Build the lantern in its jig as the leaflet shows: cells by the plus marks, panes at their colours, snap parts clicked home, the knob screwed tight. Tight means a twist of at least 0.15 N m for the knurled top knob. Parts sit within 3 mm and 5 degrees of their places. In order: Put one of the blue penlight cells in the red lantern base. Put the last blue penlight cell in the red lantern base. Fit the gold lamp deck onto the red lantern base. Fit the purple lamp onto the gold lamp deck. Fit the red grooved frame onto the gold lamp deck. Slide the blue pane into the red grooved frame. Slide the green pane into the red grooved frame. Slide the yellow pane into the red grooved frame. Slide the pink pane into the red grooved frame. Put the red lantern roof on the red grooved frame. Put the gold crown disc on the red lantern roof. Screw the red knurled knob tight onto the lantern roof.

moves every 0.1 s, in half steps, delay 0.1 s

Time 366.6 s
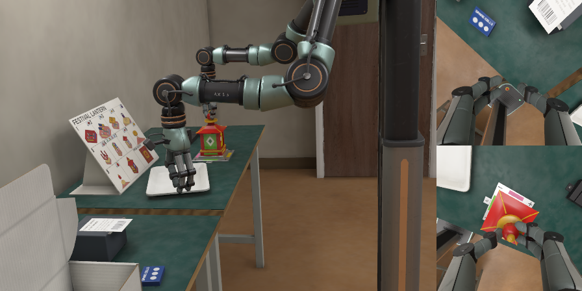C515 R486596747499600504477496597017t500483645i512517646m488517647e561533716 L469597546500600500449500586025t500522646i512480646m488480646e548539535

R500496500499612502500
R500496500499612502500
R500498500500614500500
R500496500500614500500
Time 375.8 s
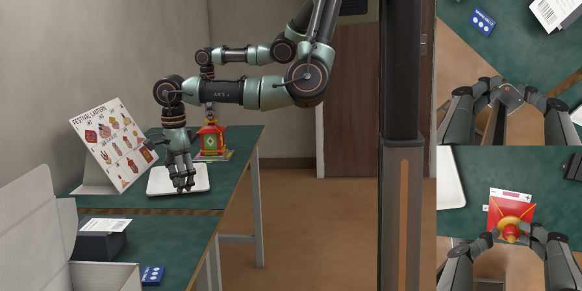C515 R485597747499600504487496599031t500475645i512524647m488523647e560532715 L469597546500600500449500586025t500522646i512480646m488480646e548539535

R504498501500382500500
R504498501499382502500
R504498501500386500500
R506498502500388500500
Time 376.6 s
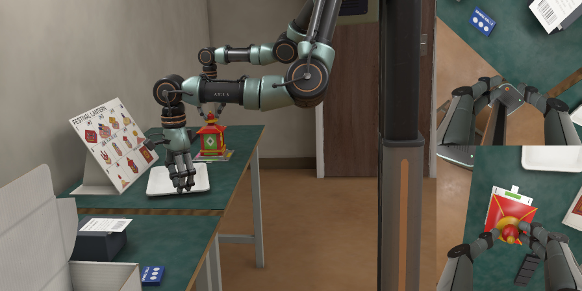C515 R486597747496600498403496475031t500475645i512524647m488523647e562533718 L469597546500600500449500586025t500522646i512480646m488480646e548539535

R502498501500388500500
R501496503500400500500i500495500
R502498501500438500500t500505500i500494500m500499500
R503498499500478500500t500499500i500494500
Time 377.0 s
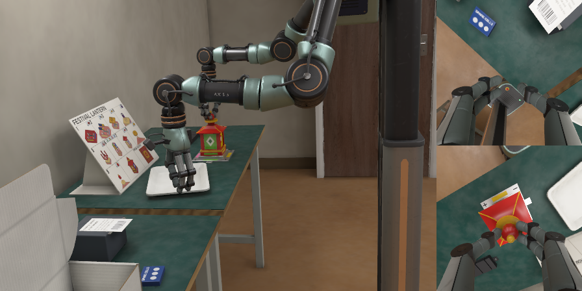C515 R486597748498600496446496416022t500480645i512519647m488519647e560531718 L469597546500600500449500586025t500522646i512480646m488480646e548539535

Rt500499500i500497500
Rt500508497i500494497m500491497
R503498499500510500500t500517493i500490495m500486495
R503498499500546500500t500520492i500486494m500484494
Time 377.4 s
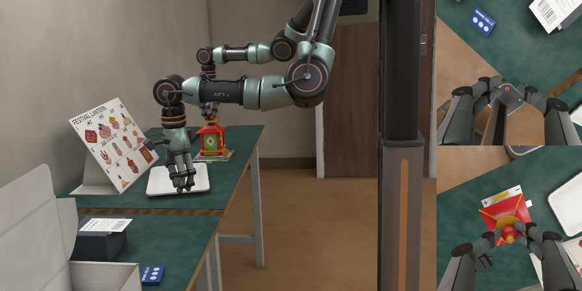C515 R486597748499600496450496414019t500480645i512516647m488518647e560531718 L469597546500600500449500586025t500522646i512480646m488480646e548539535

R502498497500580500500t500522490i500484493m500483493
R502496497502596501500t500521491
R502496497502600501500m500482493
R502496497499598502500
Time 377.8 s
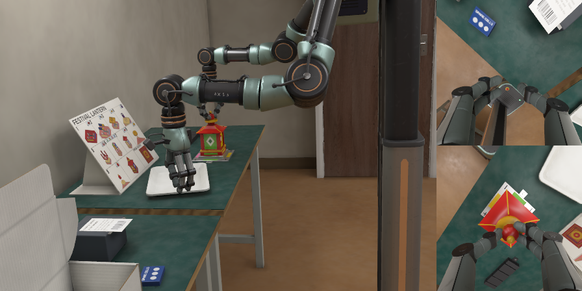C515 R486597747497600498411496455017t500482645i512515646m488517646e561532718 L469597546500600500449500586025t500522646i512480647m488480646e548539535

R502496497499598502500
R502496497500600500500
R501496496500594500500
R499496497500576500500
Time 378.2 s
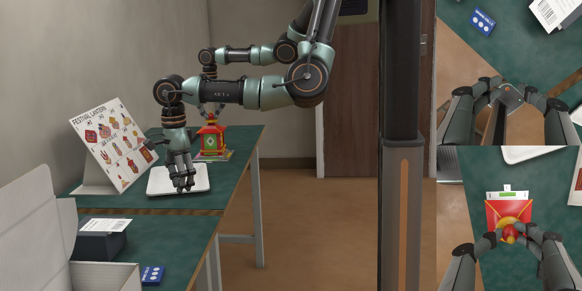C515 R486597747496600501404496527017t500482645i512515646m488517646e563533717 L469597546500600500449500586025t500522646i512480646m488480646e548539535

R501496498500556500500t500521490i500483493
R501496498500548500500
R501496498500546500500t500522490m500481493
R501496498500548500500m500481492
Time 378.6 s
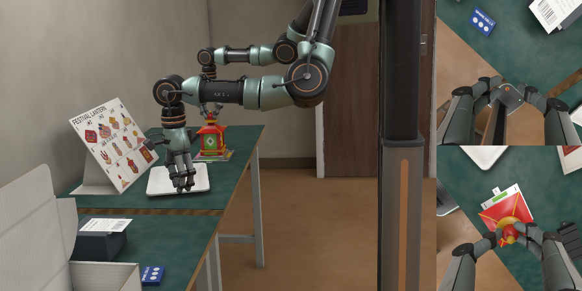C515 R486597746497600502423496564017t500482645i512515646m488517646e562533716 L469597546500600500449500586025t500522646i512480646m488480646e548539535

R501496498500548500500
R501496498500546500500
R500496500502546501500t500525488i500480492m500478491
R500496500501546503500t500528485i500478490m500476489
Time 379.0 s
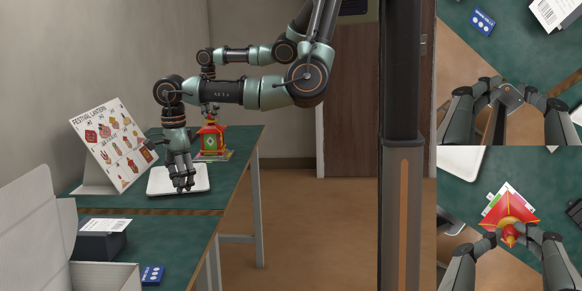C515 R486597746498600503450496586017t500482645i512515646m488517646e561533716 L469597546500600500449500586025t500522646i512480647m488480646e548539535

R501496498499544502500
R503496499500532500500
R503496499500522500500t500528485m500475489
R503496499500518500500
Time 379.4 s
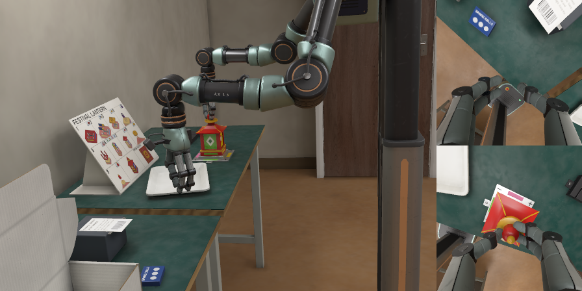C515 R485597747499600504475496597016t500483644i512515646m488517646e561533715 L469597546500600500449500586025t500522646i512480646m488480646e548539535

R503498499500498500500
hold
hold
hold
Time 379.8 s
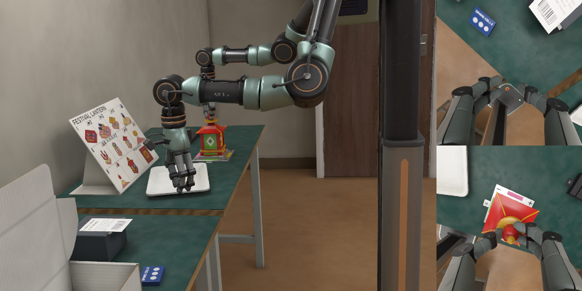C515 R485597747499600504476496597016t500483644i512515646m488517646e560533715 L469597546500600500449500586025t500522646i512480646m488480646e548539535

hold
Rt500523489i500482492m500480491
Rt500509497i500493498m500492498
Rt500499500i500501500m500501500
Rt500498500i500502500m500502500
Rt500497500i500503500m500503500
Rt500497500i500503500m500503500
Rt500494500i500507500m500505500
Rt500496501i500508500m500505500
Rt500497501i500505500m500503500
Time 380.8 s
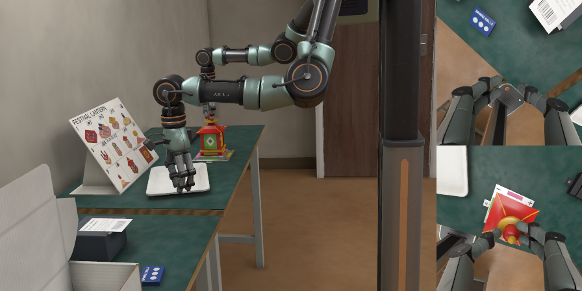C515 R485597747499600504476496597027t500478645i512520647m488522647e560533715 L469597546500600500449500586025t500522646i512480647m488480646e548539535

Ri500502500
R503496499t500499500
R503482499
R503466499
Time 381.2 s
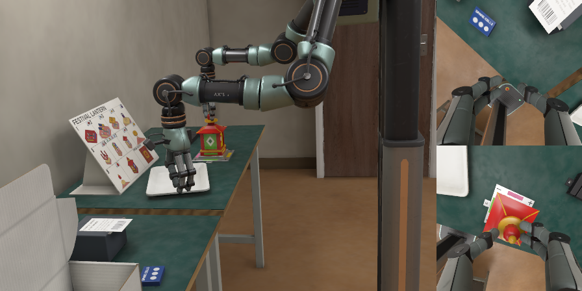C515 R485597746499600504476496597034t500474646i512525647m488525647e560533715 L469597546500600500449500586025t500522646i512480646m488480646e548539535

R502452501
R504446501t500497500i500503500m500503500
R519450501t500488500i500511500m500511500
R538462505t500487500i500512500m500512500
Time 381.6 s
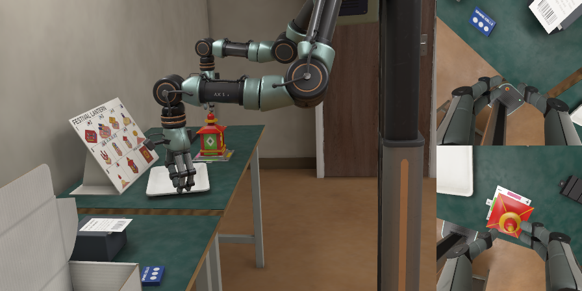C515 R486587746498600504476496597037t500473645i512527647m488527647e561533717 L469597546500600500449500586025t500522646i512480646m488480646e548539535

R559468509
R573472514
R566478510
R549484507
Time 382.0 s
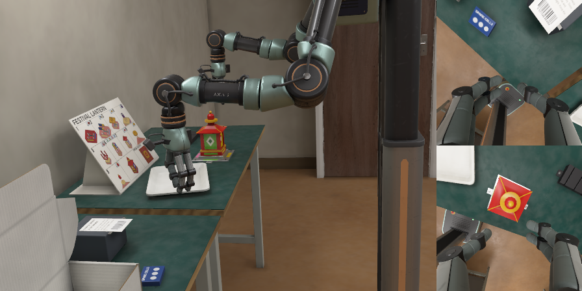C515 R498580748498600504476496597059t500461645i512537647m488537647e573535723 L469597546500600500449500586025t500522646i512480646m488480646e548539535

R525492503m500501500
hold
R501498498
hold
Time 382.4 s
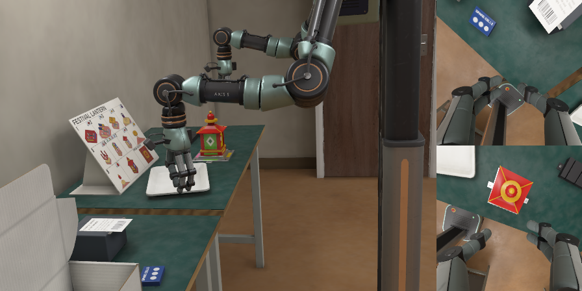C515 R503579749499600504476496597060t500461645i512537647m488538647e580534726 L469597546500600500449500586025t500522646i512480646m488480646e548539535

hold
hold
hold
hold
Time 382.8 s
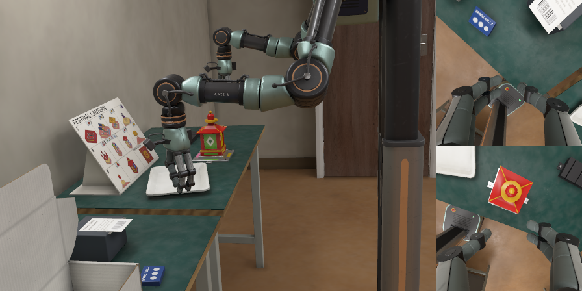C515 R503579749499600504476496597060t500461645i512537647m488538647e580534726 L469597546500600500449500586025t500522646i512480647m488480646e548539535

hold
hold
hold
hold
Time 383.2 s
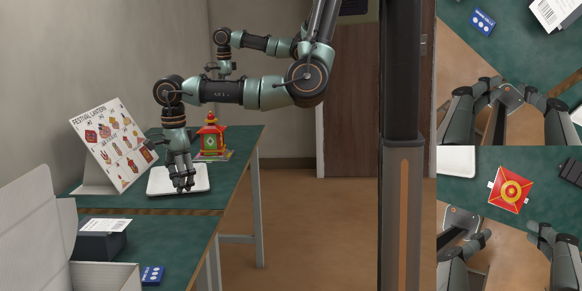C515 R503579749499600504476496597060t500461645i512537647m488538647e580534726 L469597546500600500449500586025t500522646i512480646m488480646e548539535

hold
hold
hold
hold
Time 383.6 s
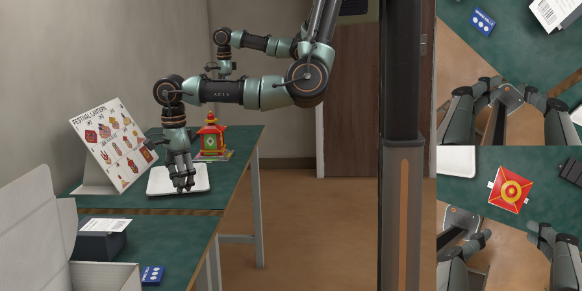C515 R503579749499600504476496597060t500461645i512537647m488538647e580534726 L469597546500600500449500586025t500522646i512480646m488480646e548539535

done
